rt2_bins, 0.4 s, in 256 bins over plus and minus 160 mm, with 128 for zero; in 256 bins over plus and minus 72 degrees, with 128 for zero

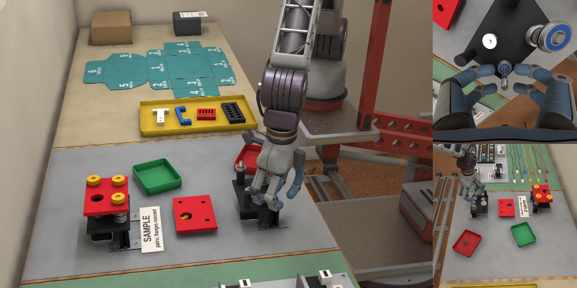R 576 540 863, -1 0 -100, -74 -67 1, 28, tips 18 -22 131, 18 22 131, -18 22 130, -18 -21 130. Camera 839 1392 1502, -14 -86 -50, -99 16 0

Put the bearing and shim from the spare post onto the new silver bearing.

0 128 128 156 127 128 128 199 128 128 128 128 128 128 128 128 128 128 128 128
